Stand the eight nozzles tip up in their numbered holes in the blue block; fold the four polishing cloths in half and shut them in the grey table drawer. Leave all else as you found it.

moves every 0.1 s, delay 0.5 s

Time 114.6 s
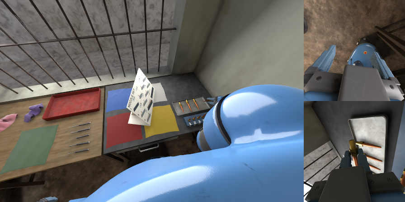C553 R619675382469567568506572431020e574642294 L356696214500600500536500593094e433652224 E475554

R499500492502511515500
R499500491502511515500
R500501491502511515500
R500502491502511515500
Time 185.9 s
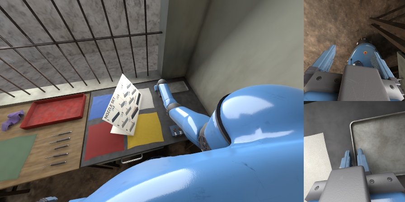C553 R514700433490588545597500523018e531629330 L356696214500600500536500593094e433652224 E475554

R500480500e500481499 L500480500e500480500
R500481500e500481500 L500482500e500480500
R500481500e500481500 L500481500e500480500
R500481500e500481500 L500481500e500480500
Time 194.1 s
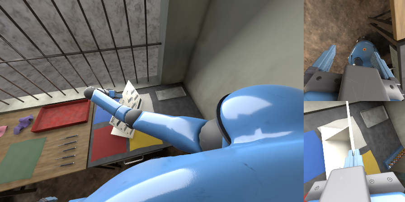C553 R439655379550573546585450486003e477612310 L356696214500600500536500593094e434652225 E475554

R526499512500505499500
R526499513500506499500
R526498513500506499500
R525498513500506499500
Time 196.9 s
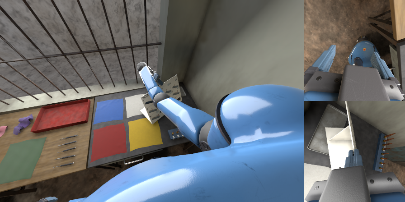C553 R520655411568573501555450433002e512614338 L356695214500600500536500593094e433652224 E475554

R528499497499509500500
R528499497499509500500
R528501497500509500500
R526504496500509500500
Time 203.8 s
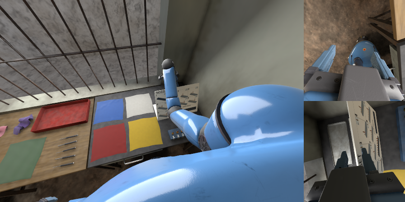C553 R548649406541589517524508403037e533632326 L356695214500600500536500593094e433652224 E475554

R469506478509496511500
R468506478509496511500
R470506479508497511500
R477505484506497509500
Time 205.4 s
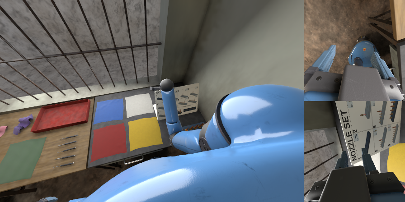C553 R522652388505585553519551416037e535649293 L356695214500600500536500593094e433652224 E475554

B460516490
B455518488
B452520487
B449522487
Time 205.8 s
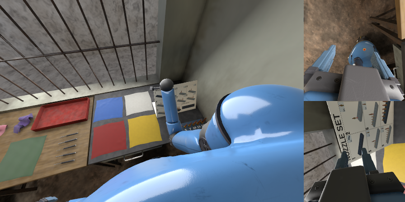C553 R522653387505585553519551416037e534649294 L356695214500600499536500593094e433652225 E475554

B447523487
R499499498 B445524486
B444524485
B443524485
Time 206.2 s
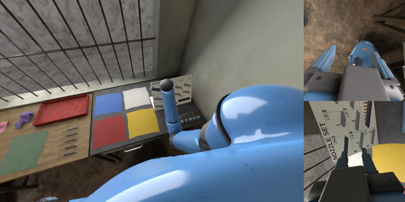C553 R522653387505585553519551416037e535649293 L356695214500600500536500593094e434652224 E475554

B444524486
B446523486
B449522487
B451520487
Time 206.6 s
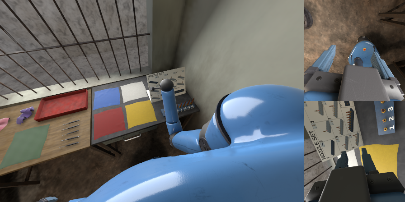C553 R522652388505585553519551416037e534649297 L356695214500600500536500593094e433652227 E475554

B455519488
B459517489
B464515491
B470513493
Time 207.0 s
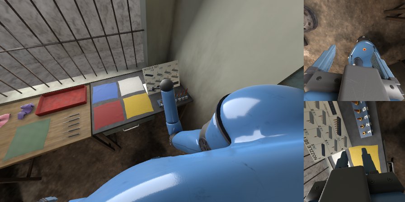C553 R521652388505585553519551416037e534649297 L356695214500600500536500593094e433652228 E475554

B476510494
B482507495
B488505497
B494503499
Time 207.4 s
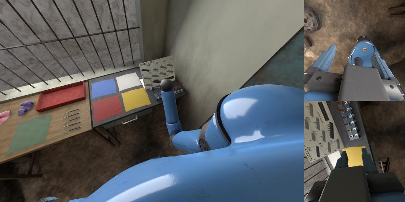C553 R521652388505585553519551416037e535649294 L356696215500600500536500593094e433652225 E475554

hold
hold
hold
hold
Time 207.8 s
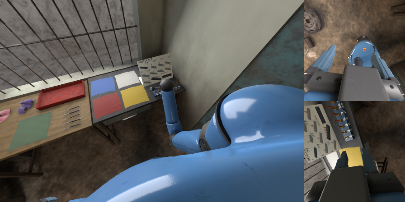C553 R522652388505585553519551416037e535649295 L356696215500600500536500593094e434652226 E475554

hold
hold
R500501499 L500502499
R500507500e500507500 L500506500e500507500
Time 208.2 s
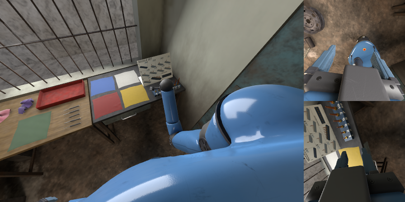C553 R522653388505585553519551416037e535649293 L356695214500600500536500593094e434652224 E475554

R500513501e500513501 L500512501e500514500
R500517501e500518501 L500517501e500519500
R500520500e500520500 L500521500e500520500
R500525500e501522497 L500525500e501521500
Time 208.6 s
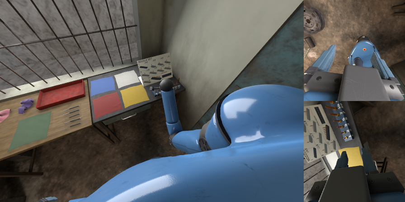C553 R521652388505585553519551416037e535649294 L356696214500600500536500593094e433652225 E475554

R500524500e501521498 L500524499e501521500
R500522499e500521498 L500522500e501520500
R500520499e500520500 L500519500e500520500
R500519500e500520500 L500519500e500520500
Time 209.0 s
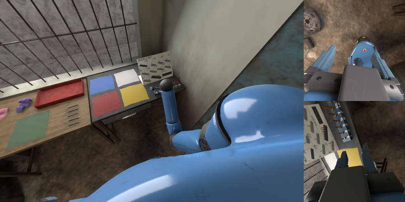C553 R521653388505585553519551416037e535648293 L356696214500600500536500593094e433651224 E475554

R500520500e500520500 L500520500e500520500
R500519500e500520501 L500519500e500520500
R500519500e500520501 L500519500e500520500
R500520500e500520500 L500520500e500520500
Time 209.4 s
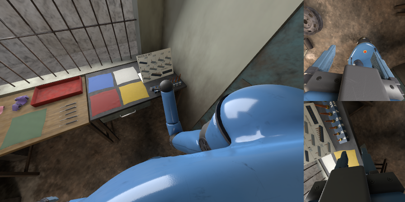C553 R521654388505585553519551416037e535649292 L356697214500600500536500593094e434652224 E475554

R501521500e500520499 L500520500e500520500
R501519500e500520500 L500518500e500520500
R500519500e500520500 L500519500e500520500
R500519500e500520500 L500520500e500520500
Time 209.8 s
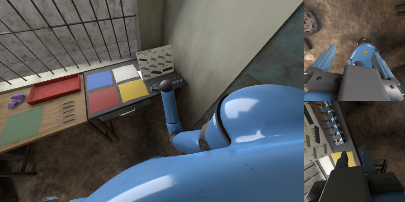C553 R521654388505585553519551416037e535648292 L356697214500600500536500593094e434651224 E475554

R500519499e500520500 L500520500e500520500
R500519500e500520500 L500520499e500520500
R500519500e500520500 L500519499e500520500
R500518500e500520501 L500518500e500520500
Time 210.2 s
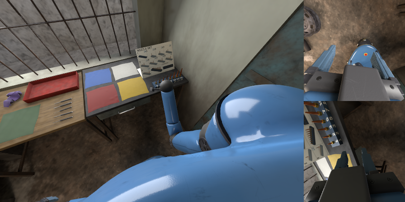C553 R522654388505585553519551416037e535648292 L356697214500600500536500593094e434651224 E475554

R500516500e499520502 L500515500e499520500
R500511500e499516503 L500511500e499517500
R500505500e499508502 Le500509500
L500501500
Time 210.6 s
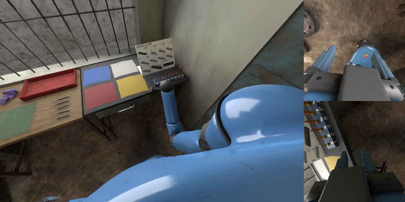C553 R522654388505585553519551416037e535648292 L356697214500600500536500593094e434651224 E475554

hold
hold
L501501500
hold
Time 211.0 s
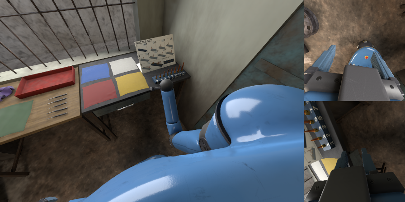C553 R522652388505585553519551416037e535648293 L356695214500600500536500593094e433651224 E475554

E510502
E534505
E564510
E583513
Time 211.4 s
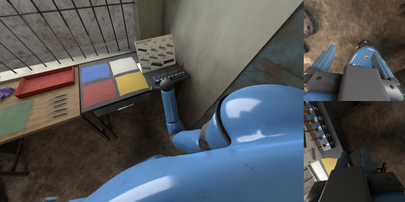C553 R521652388505585553519551416037e535649293 L356695214500600500536500593094e433652224 E475554

E583513
E560509
hold
hold
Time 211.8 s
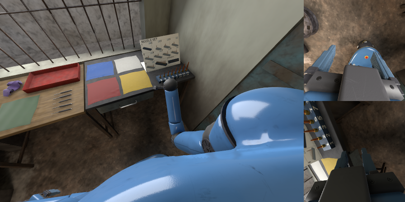C554 R533652385509585552512551415037e539649290 L355695226500600500543500590094e433652230 E480555

hold
hold
hold
hold
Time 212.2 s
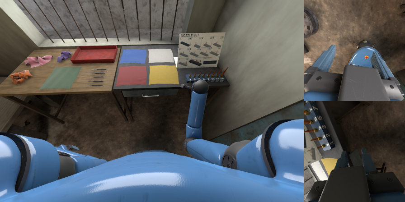C557 R579652367525585547485551415037e554648275 L359695272500600500570500572094e434651251 E498558

R491504502501499500487
R481509504502498501500
R472513505503496501500
R466516507504495502500
R463517508504495502500
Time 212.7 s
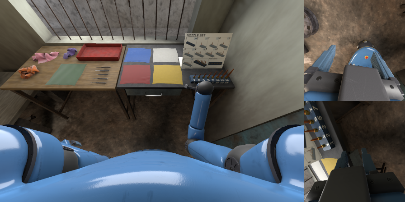C557 R582652365526585546483551416037e555648273 L360695276500600500571500570094e434651253 E500558

R462518508504495502500
R462518508505495502500
R463517508505495502500
R463517508504495502500
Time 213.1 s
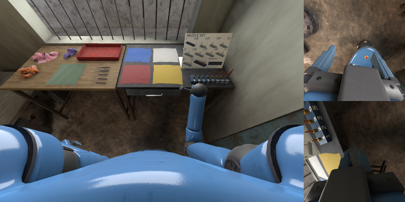C557 R575655366524584549485553417024e553649270 L360695276500600500571500570094e434651253 E500558

R463517507504495502500
R463517507504495502500
R462517508504495502500
R462517508505495502500
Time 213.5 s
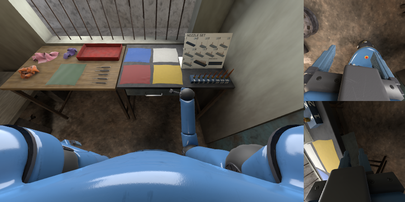C557 R558663370518581556490558419024e550650265 L360695276500600500571500570094e434651253 E500558

R463517508505495502500
R463517507504495502500
R463517508504496502500
R464518510503496502500
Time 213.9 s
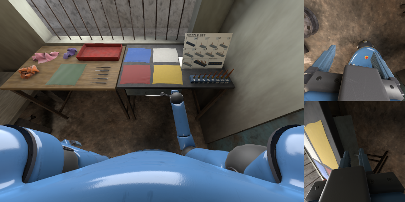C557 R542671374512578562494563423024e548650263 L360695276500600500571500570094e434651253 E500558

R466518512502497501500
R467517515502498501500
R469517517
R477514514
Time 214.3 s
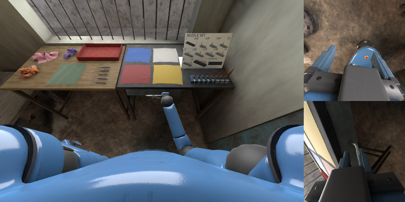C557 R523680378504573568498568427024e546650263 L360695276500600500571500570094e434651253 E500558

R486509509
R493504504
hold
hold
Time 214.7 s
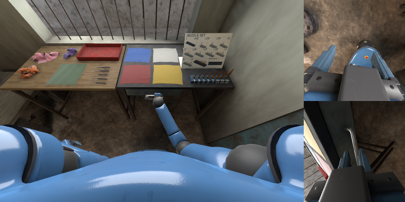C557 R508688384501571571500571429024e542649269 L360695276500600500571500570094e434651253 E500558

hold
R501504504
R501508508
R500510510
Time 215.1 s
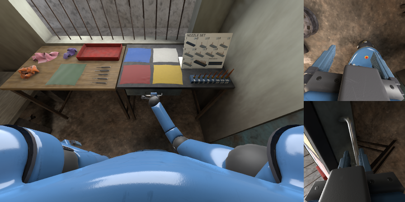C557 R502691388501570571500571430024e538647275 L360695276500600500571500570094e435651253 E500558

R500510511
R500510511
R500509510
R500507507499500500500
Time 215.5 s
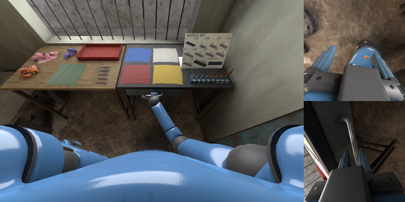C557 R502693389501571571500571429024e537647275 L360695276500600500571500570094e434651253 E500558

R500504505
hold
R501501500
R500500500500500500475
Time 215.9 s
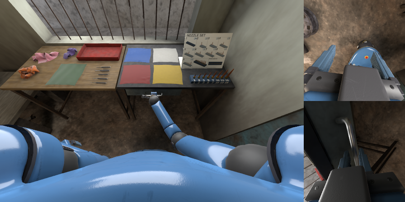C557 R502697394501571571500571429024e536645280 L360695276500600500571500570094e434651253 E500558

hold
hold
hold
hold
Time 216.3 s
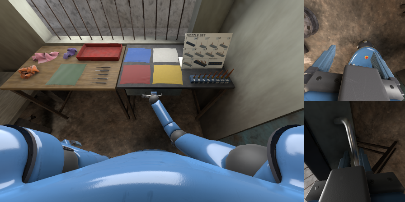C557 R502699396501571570500570429024e535644283 L360695276500600500571500570094e434651253 E500558

hold
hold
hold
R500499499
R500499497
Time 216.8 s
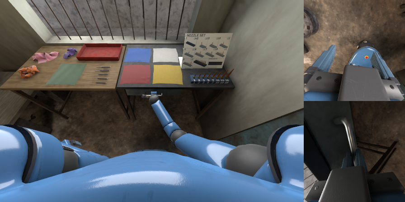C557 R502699396501571570500570429011e535643283 L360695276500600500571500570094e434651253 E500558

R500499494
R500499490
R500499486
R500499482
R500499480
R500499479
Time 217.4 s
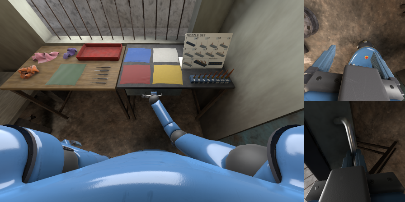C557 R502699395501571570500570429011e535644282 L360695275500600499571500570094e434651252 E500558

R500499478
R500499477
R500499477
R500499477
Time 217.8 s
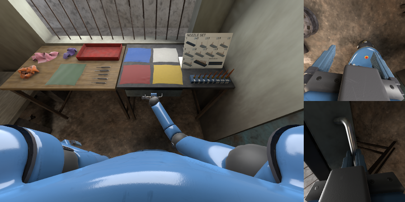C557 R502699391501571570500570429011e536645279 L360695275500600499571500570094e434651252 E500558

R500499477
R501499477
R501499477
R501499477
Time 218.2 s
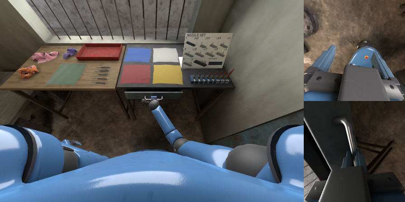C557 R502699383501571571500571429011e538648272 L360695275500600499571500570094e434651252 E500558

R500499477
R501499477
R501499477
R501499477500500500500
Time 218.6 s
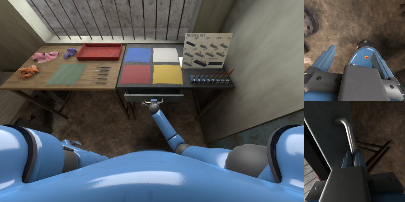C557 R502699375501571571500571429011e541649265 L360695275500600499571500570094e435651252 E500558

R501499477
R501499477
R501499477500500501500
R501499477
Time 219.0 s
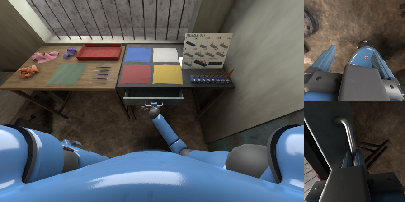C557 R502699367501571571500571429011e544651259 L360695275500600499571500570094e434651252 E500558

R501499477
R501499477
R501499478
R501499481
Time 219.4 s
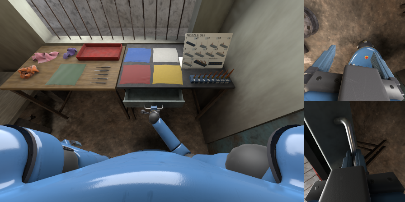C557 R502699359501570571500571430011e547651253 L360695275500600499571500570094e435651252 E500558

R501499484
R501499487
R501499490
hold
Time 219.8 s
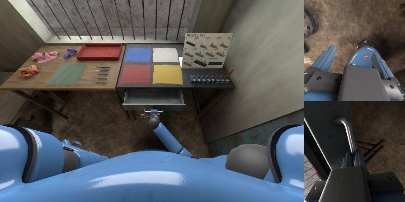C557 R502699351501570571500571430011e551651248 L360695275500600499571500570094e435651252 E500558

hold
hold
R501499493
R501499489
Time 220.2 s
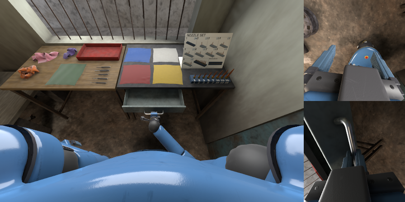C557 R502699347501570571500571430011e554651245 L360695275500600499571500570094e435651252 E500558

R501499485
R501499481
R501499479
R501499478
R501499478
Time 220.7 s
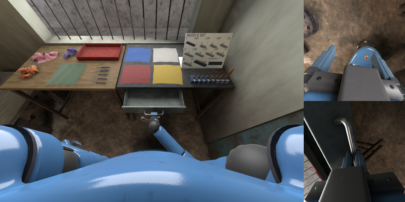C557 R502699346501570571500571430011e554651244 L360695275500600499571500570094e435651252 E500558

R501499478
R501499480
R501499484
R501499488
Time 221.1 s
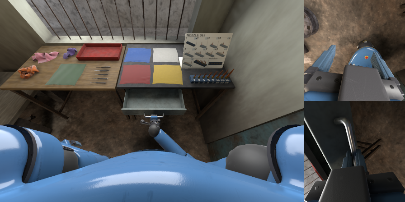C557 R502699341501570571499571430011e557651242 L360695275500600499571500570094e434651252 E500558

hold
hold
hold
R501499494
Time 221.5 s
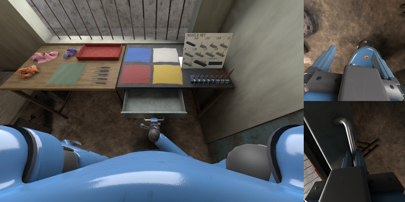C557 R502699333501570571500571430011e562650239 L360695275500600499571500570094e435651252 E500558

R501499492
R501500490
R501500489498501500500
R502500489
R502500489498500500500
R502500489497500500500
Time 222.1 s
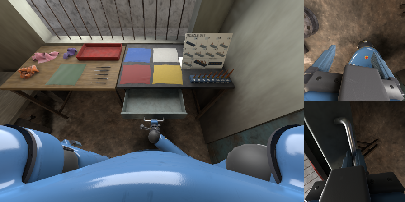C557 R502699331501570571500571430011e563650239 L360695275500600499571500570094e435651252 E500558

R501500489
R501500489
R501500489498500501500
R502500490497500501500
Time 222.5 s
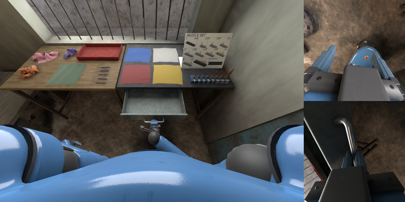C557 R501699329501571571499571429011e564650238 L360695275500600500571500570094e434651252 E500558

R502500490
R502500489498501500500
R502500489498501500500
R502500489
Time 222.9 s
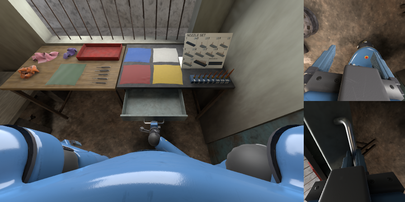C557 R501699326501572570500570428011e565650238 L360695275500600500571500570094e434651252 E500558

R502500489497500500500
R502501489
R502501490
R502501490498501500500
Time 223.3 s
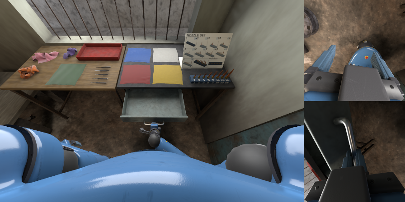C557 R502699324501573568500568427011e566649237 L360695275500600499571500570094e435651252 E500558

R502501489497501500500
R502501490
hold
hold
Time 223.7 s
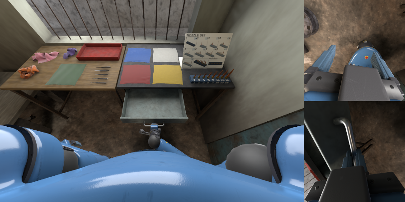C557 R502699321501574567500567426011e568649237 L360695275500600500571500570094e435651252 E500558

hold
R500499499500500500500
hold
hold
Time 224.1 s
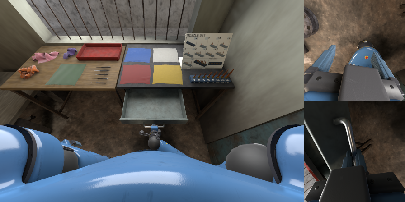C557 R501699319501575566500566425011e569649237 L360695275500600500571500570094e435651252 E500558

hold
R500500500
hold
hold
hold
